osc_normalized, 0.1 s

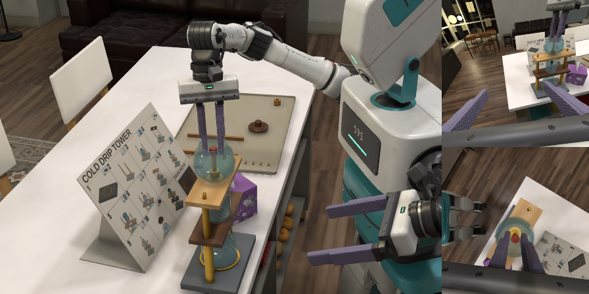R 486 -35 348, 1 18 -98, 99 -11 -1, 24. L 356 318 349, 74 -52 -42, -58 -82 0, 128. Base. Camera 707 1114 1055, -17 -84 -52, -97 23 -4

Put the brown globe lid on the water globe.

[0.002, -0.012, 0.069, 0.000, 0.000, 0.000, 0.62, 0.000, 0.000, 0.000, 0.000, 0.000, 0.000, -1.00, 0.000, 0.000, 0.000]
